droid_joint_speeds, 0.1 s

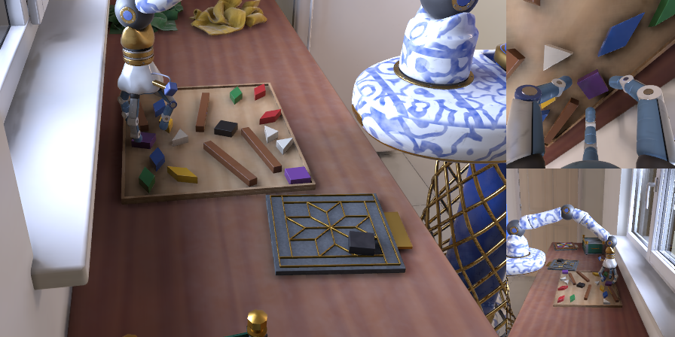R joints -3 65 -23 65 26 55 -33, 649 -88 47, 0 1 -100, 98 18 1, 64, tips 0 -40 147, 34 20 147, -35 20 147. Torso joints 565. Base. Camera 640 1050 667, -17 -82 -54, -98 18 3

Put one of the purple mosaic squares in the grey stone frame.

[0.03, 0.15, 0.04, -0.06, 0.02, -0.09, 0.00, 0.64, 0.000, 0.056, 0.000, -0.051, -0.031, 0.000, 0.050, -0.026, 0.000, 0.001, 0.000, 0.000, 0.00]
